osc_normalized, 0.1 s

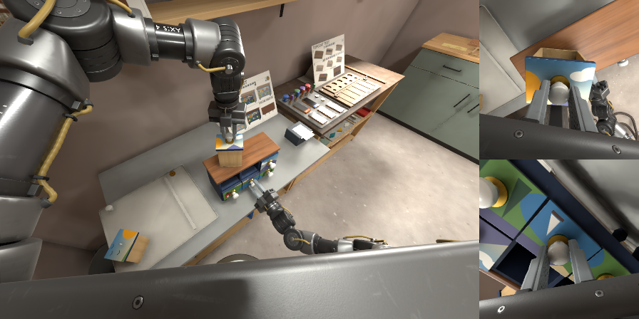R 483 -100 90, 87 49 0, -28 50 -82, 27. L 541 -1 375, 0 0 -100, -18 -98 0, 26. Base. Camera 123 -5 795, 59 -5 -81, -8 -100 0

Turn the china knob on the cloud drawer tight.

[0.000, 0.000, 0.000, 0.021, 0.002, -0.001, 1.00, 0.000, 0.000, 0.000, 0.000, 0.000, 0.000, 1.00, 0.000, 0.000, 0.000]
